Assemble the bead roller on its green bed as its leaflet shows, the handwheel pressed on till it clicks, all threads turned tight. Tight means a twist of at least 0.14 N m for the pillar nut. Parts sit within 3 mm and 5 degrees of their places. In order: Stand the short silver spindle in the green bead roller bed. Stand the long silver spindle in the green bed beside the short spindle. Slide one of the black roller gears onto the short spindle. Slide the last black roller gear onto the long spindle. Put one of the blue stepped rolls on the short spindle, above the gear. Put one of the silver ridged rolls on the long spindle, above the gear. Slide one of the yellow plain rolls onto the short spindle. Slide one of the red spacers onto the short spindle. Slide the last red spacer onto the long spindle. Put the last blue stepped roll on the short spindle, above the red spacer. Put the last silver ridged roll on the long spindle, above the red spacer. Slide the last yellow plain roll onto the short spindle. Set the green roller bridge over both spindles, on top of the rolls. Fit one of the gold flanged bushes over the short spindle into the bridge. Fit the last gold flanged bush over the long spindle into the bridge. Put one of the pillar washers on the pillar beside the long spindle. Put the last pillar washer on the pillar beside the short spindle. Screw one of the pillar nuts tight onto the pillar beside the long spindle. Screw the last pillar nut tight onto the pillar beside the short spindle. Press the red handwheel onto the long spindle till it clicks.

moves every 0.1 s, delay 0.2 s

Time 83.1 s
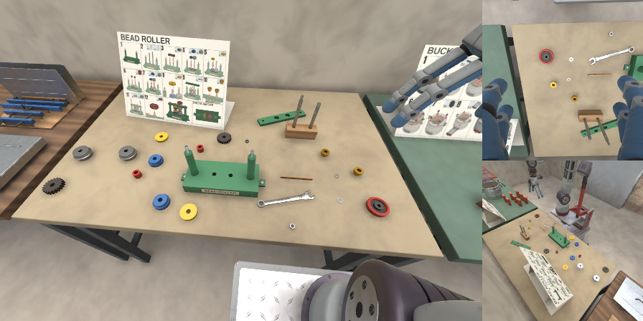C551 R584551310500600500400500510126t518426647i518574647m482574647r482426647e544470226 E505551

hold
R501500500
B500500501
R502500499 B500500502
R504500499500501500500 B500500504
R505500499 B500500505
R506500499500501500500 B500500506
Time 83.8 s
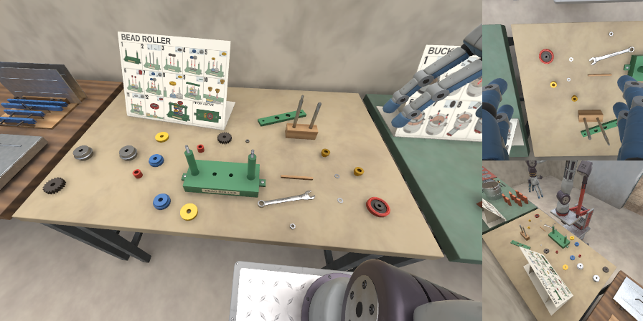C551 R584551310499600500400499509126t518426647i518574647m482574647r482426647e544470227 E505551

R507500498500502500500 B500500507
R508500497500502500500 B500500508
R510500497500502500500 B500500509
R511500497500502500500 B500501510
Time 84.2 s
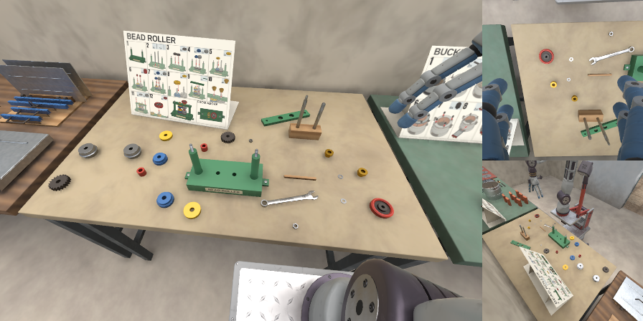C551 R582550316499600500400499509126t518426647i518574647m482574647r482426647e540468233 E505551

R512500497500502500500 B500501512
R512500496500502499500 B500500513
R513500495500503499500 B500500514
R515500494500503500500 B500500514
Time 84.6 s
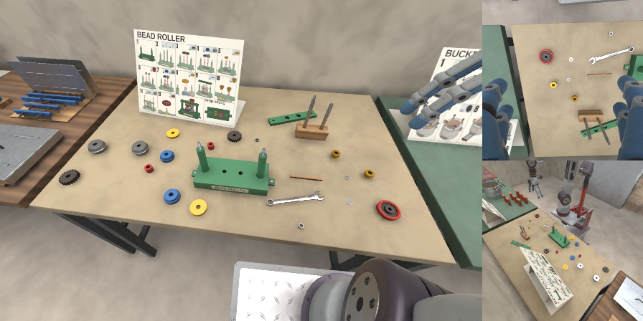C551 R588548304499600500401499513126t518426647i518574647m482574647r482426647e540466225 E505551

R516500495500503500500 B500500515
R516500494500503500500 B500500517
R516500493500504500500 B500501518
R518500493500504500500 B500501518
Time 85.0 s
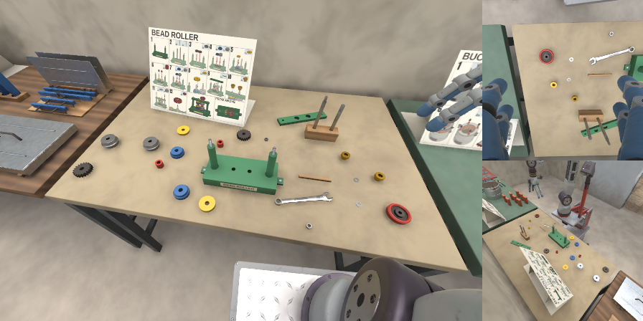C551 R594550308499600501402499518126t518426647i518574647m482574647r482426647e539468233 E505551

R519500493499504500500 B500500519
R519500492499504500500 B500500520
R520500491500504499500 B500500521
R520500490500504499500 B500501521
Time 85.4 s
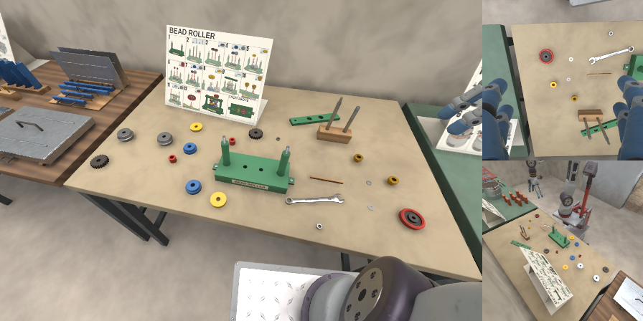C551 R605547304499600500403499522126t518426647i518574647m482574647r482426647e544464234 E505551

R521500489500505500500 B500501522
R521500489500505500500 B500501523
R521500489500504500500 B500500523
R521500488500504500500 B500500523
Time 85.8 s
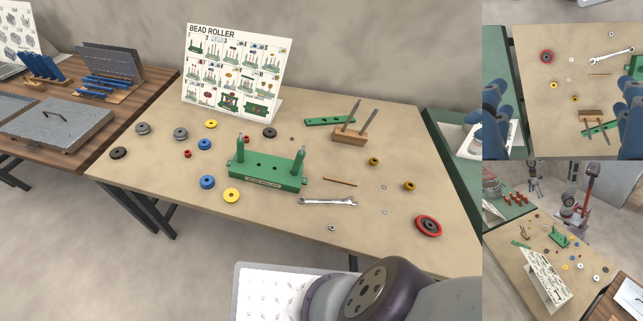C550 R608549303499600500404499529126t518426647i518574647m482574647r482426647e539466241 E505551

R522500487500505500500 B500500524
R522500486500505499500 B501501525
R522500486499505499500 B501501525
R522500486499505500500 B500501525
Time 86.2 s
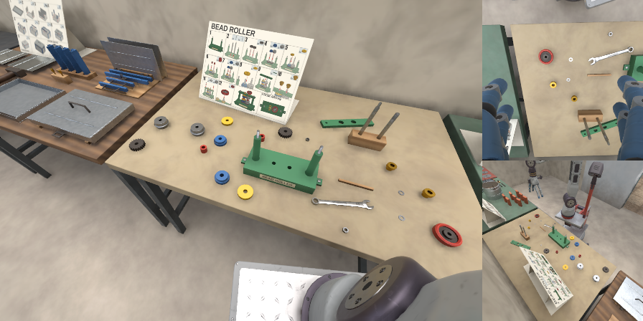C551 R619549295499600501407499536126t518426647i518574647m482574647r482426647e543466242 E505551

R522500485500505500500 B500500525
R522500484500505500500 B500500526
R522500483500505500500 B500500526
R521500483500506499500 B500501526
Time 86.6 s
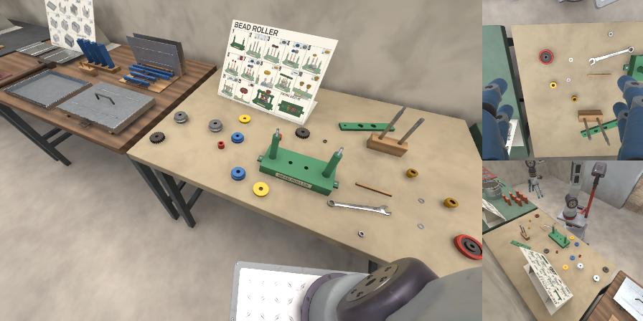C550 R628548288499600501410499543126t518426647i518574647m482574647r482426647e547465244 E505551

R521501484500506499500 B500501526
R520499482499505500500 B500501526
R521500482499505500500 B500500526
R520500482500505500500 B501500526
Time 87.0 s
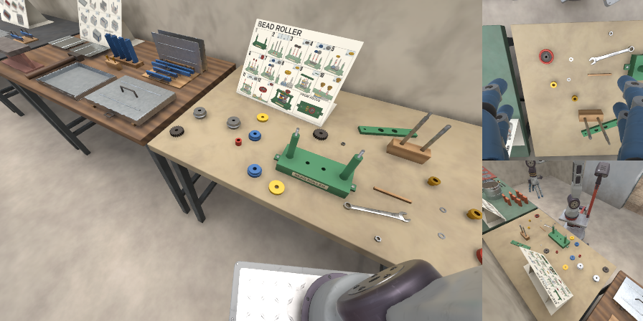C552 R634552281500600501413499549126t518426647i518574647m482574647r482426647e549469245 E505551

R520501482500505500500 B501500525
R519500481500505500500 B500501525
R518500481500505499500 B500501525
R517500482500505499500 B500500525
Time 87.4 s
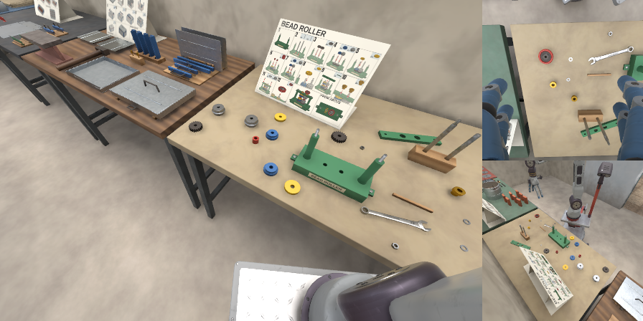C552 R640547277499600501415499553126t518426647i518574647m482574647r482426647e553464248 E505551

R517500482499505500500 B500500524
R517499481499505500500 B500500524
R516500481500505500500 B501501523
R515500481500504500500 B500501523
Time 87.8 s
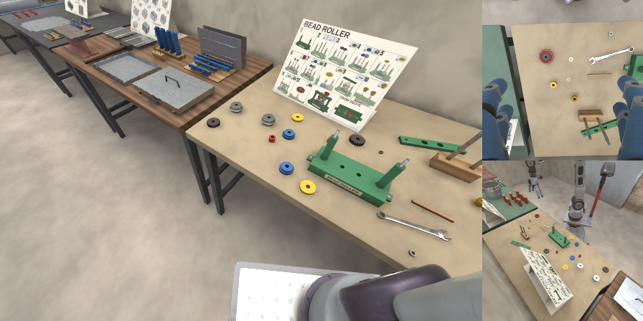C550 R652548269499600500420499561126t518426647i518574647m482574647r482426647e562466249 E505551

R514500482500504500500 B500501522
R513500482500504500500 B500500521
R513501483500504500500 B501500520
R512500483500504499500 B500500520
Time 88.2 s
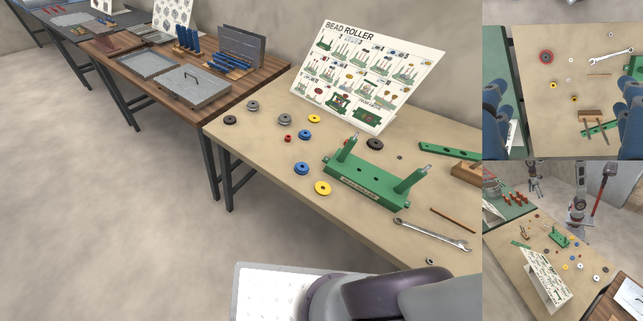C551 R660547260499600501426499567126t518426647i518574647m482574647r482426647e568466248 E505551

R512500484499504500500 B500500520
R511499483499504500500 B500500519
R510501486500503500500 B500501518
R509499484500503499500 B500501517
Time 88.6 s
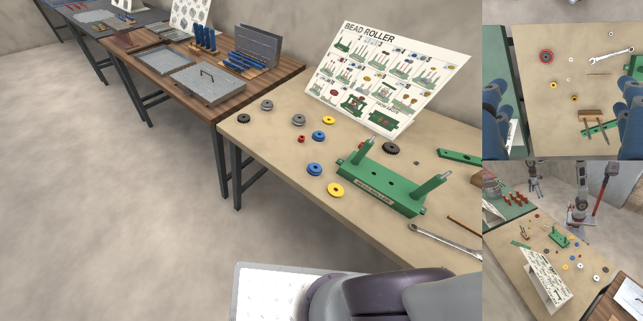C551 R666547256499600500429499570126t518426647i518574647m482574647r482426647e574467249 E505551

R509500486500503500500 B501500515
R508500487500503500500 B501500514
R507501488500503500500 B500500514
R506500488500503500500 B500500513
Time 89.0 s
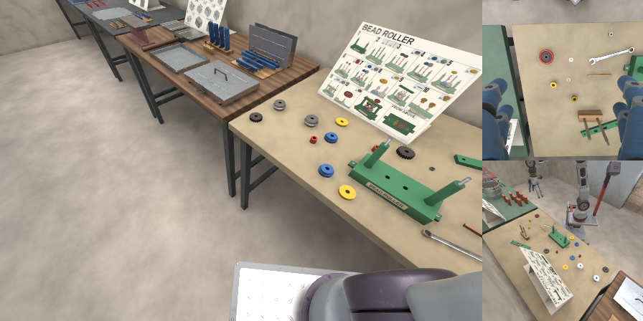C551 R668551243500600501432499573126t518426647i518574647m482574647r482426647e575471241 E505551

R507500489500503500500 B500500512
R506499491 B500500510
R504500492500502500500 B500500509
R504501492 B500500508
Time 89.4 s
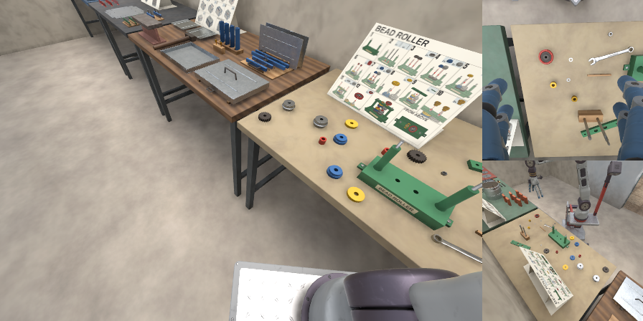C551 R672549244500600501436499577126t518426647i518574647m482574647r482426647e579471246 E505551

R503500493500501500500 B500500508
R503500495500501500500 B500500507
R502500496 B500500505
R502500497500501500500 B500500503
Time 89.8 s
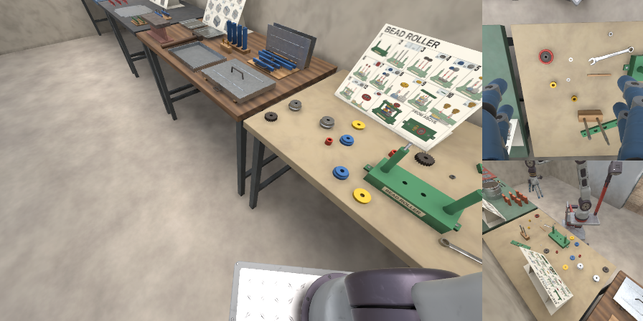C551 R674551235500600501438499578126t518426647i518574647m482574647r482426647e581473240 E505551

R501500497 B500500502
hold
hold
hold
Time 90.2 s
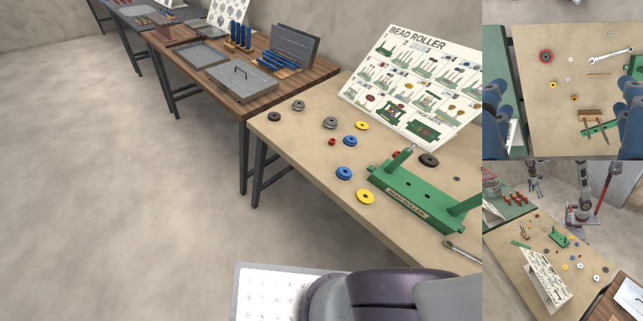C551 R676550234500600501439499579126t518426647i518574647m482574647r482426647e583472241 E505551

E493498
E471493
E439486
E404478
E376471
E359467
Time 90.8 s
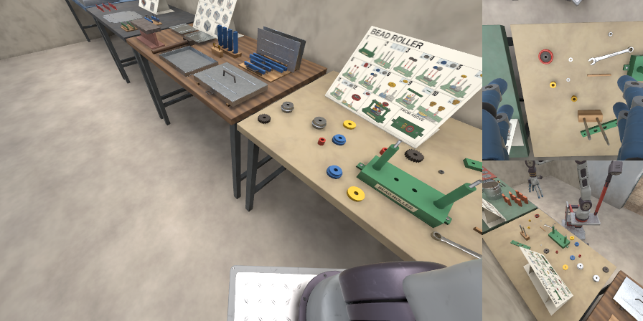C551 R675551243500600501435499576126t518426647i518574647m482574647r482426647e581473244 E497549

E355466
E366468
E389474
E424482
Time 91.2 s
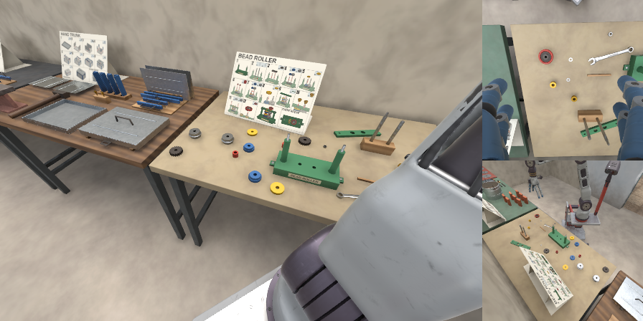C543 R642551325499600501406499534126t518426647i518574647m482574647r482426647e561473280 E464542

hold
hold
hold
hold
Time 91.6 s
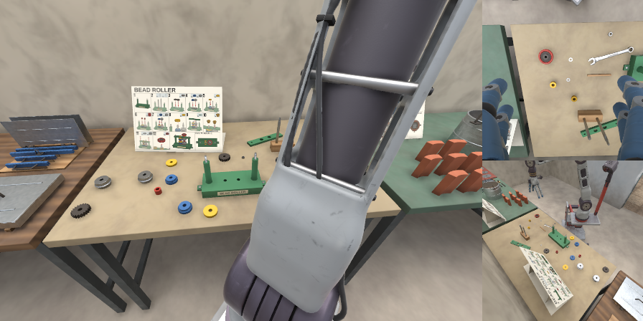C537 R587553380499600500401499490126t518426647i518574647m482574647r482426647e533475304 E445537

hold
hold
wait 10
R498503505500504500500t500503500i500497500m500497500r500503500
R496506512500508500500t500507500i500493500m500493500r500507500
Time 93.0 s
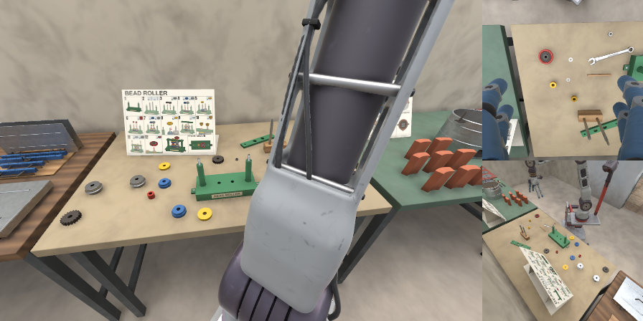C537 R581553383499600500401499486126t518426647i518574647m482574647r482426647e530475305 E444537

R492512524500515500500t500510500i500490500m500490500r500510500
R488518534500523500500t500511500i500490500m500490500r500510500
R484523545500530500500t500509500i500490500m500490500r500510500
R482526550500534500500t500507500i500489500m500489500r500511500
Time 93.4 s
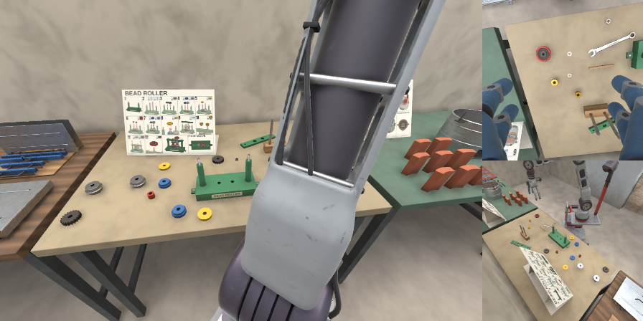C537 R578558392499600500400499507111t518436647i518564647m482564647r482436647e532478312 E444537

R481528553500536500500t500505500i500489500m500489500r500511500
R481528554501536499500t500505500i500489500m500489500r500511500
R481528554501536499500t500506500i500489499m500489499r500511499
R481527553501537500500t500507499i500489494m500489494r500511494
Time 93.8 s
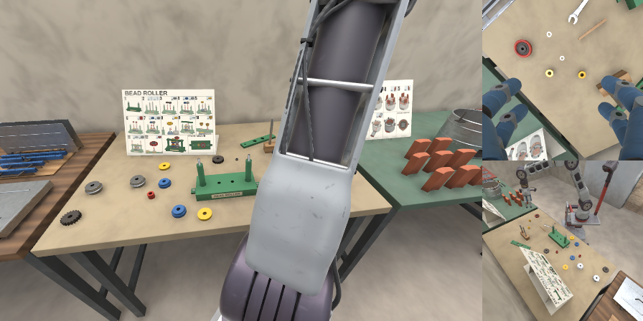C537 R571569414500600500416500555090t518445647i518551647m482551647r482449647e534486329 E444537

R481527553501537500500t500508500i500489490m500489490r500511490
R482527552501536500500t500509498i500489487m500489487r500511487
R483525547501532500500t500509495i500490489m500490489r500510489
R486521539501527500500t500509491i500490493m500490493r500510493
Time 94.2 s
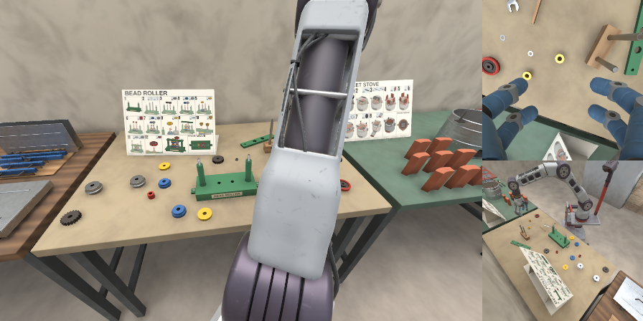C537 R563581436500600500456500590066t518454646i518536638m482536638r482464638e534500348 E445537

R490514528501520500500t500509489i500490497m500490497r500510497
R495509517500512500500t500509489i500491499m500491499r500509499
R498503508500506500500t500509492i500494499m500494499r500506499
Rt500508496
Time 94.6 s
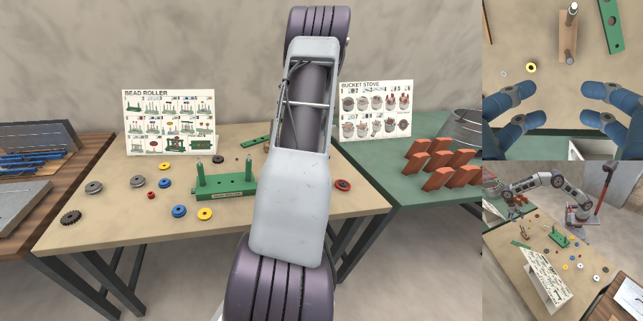C537 R558587448500600500485500599042t518466635i518524631m482524631r482476631e534511358 E444537

R500499500501500500500t500507499
Rt500506500i500499500m500499500r500501500
Rt500503500
R499500500t500505498i500495498m500495498r500505498
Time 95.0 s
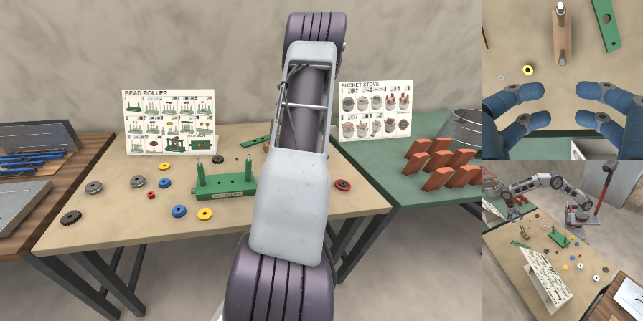C537 R558588449500600500486500599030t518476631i518522630m482522630r482478630e534511359 E444537

R495503499t500502500i500499500m500499500r500500501
R490508499t500503499i500495498m500495498r500505498
R488516499t500500501i500502501m500502501r500498501
R489523499
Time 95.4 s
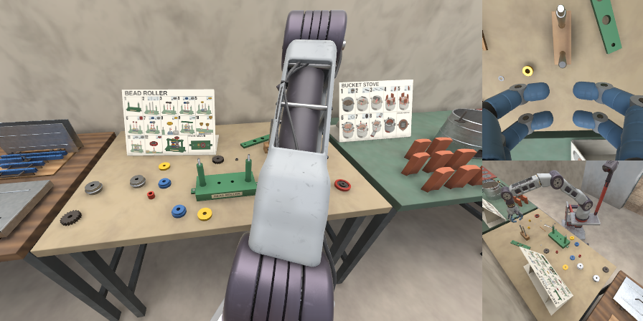C537 R556589449500600500486500599023t518479630i518519630m482519630r482481630e532511359 E444537

R494526499
R498525500
R500520500
R500515500
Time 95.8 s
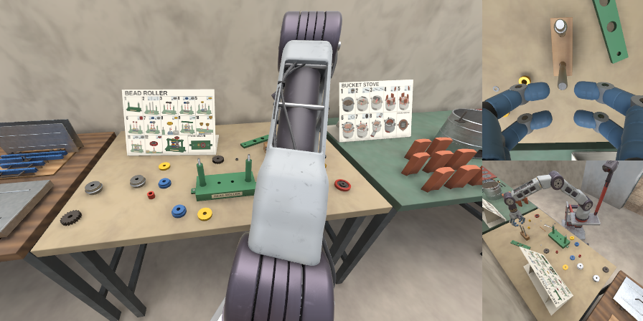C537 R553599449500600500486500599025t518479631i518520630m482520630r482479630e532512360 E444537

R500508500
hold
hold
hold
